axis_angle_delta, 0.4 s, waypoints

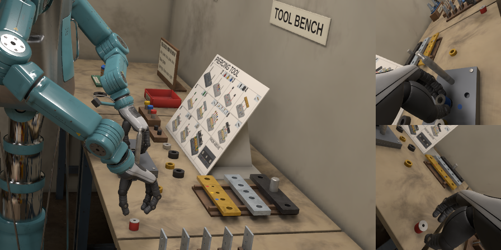R 367 -515 883, 0 0 -100, 89 46 0, 36, tips 15 21 124, 24 73 125, 7 72 125. L 352 -97 873, 0 0 -100, -84 54 0, 16, tips 15 -30 124, 23 -61 125, 7 -61 125. Base. Camera 325 -1789 1520, 10 95 -31, 99 -7 12

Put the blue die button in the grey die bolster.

right position: 0.0 0.0 0.0; gripper: 3.7; thumb: 0.0 0.0 0.0; index: -0.1 0.0 0.0; middle: 0.0 0.0 0.0
left position: 0.1 0.0 -0.6; rotation: 0.00 0.00 1.00 3.7; gripper: 0.2; thumb: 0.0 -1.1 -0.3; index: 0.0 0.6 -0.2; middle: 0.0 0.6 -0.2
base: 0.0 0.0 0.0
